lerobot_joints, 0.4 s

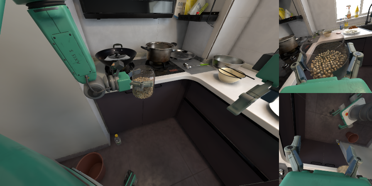R joints 139 34 63 114 -52 -80 25, 399 -167 1062, 0 0 -100, -67 74 0, 116. L joints 146 7 -1 141 133 -81 0, 472 166 1033, 74 -67 -4, -67 -74 1, 106. Torso joints 240. Base. Head 24 40. Camera 120 39 1253, 70 31 -65, 41 -91 0
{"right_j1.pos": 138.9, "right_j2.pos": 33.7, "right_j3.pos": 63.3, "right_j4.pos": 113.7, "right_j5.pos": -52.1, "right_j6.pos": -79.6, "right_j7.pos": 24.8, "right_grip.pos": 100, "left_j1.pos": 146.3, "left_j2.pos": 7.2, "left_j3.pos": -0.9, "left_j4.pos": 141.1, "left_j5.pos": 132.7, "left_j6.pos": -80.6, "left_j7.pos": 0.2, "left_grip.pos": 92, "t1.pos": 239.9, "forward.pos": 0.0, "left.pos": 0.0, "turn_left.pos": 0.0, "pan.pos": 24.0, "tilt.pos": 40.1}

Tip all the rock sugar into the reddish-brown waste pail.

{"right_j1.pos": 138.8, "right_j2.pos": 33.8, "right_j3.pos": 63.2, "right_j4.pos": 113.7, "right_j5.pos": -52.2, "right_j6.pos": -79.5, "right_j7.pos": 24.7, "right_grip.pos": 100, "left_j1.pos": 146.3, "left_j2.pos": 7.1, "left_j3.pos": -0.8, "left_j4.pos": 140.9, "left_j5.pos": 132.8, "left_j6.pos": -80.5, "left_j7.pos": 0.4, "left_grip.pos": 83, "t1.pos": 240.0, "forward.pos": -95.8, "left.pos": -8.3, "turn_left.pos": 11.9, "pan.pos": 23.9, "tilt.pos": 40.1}
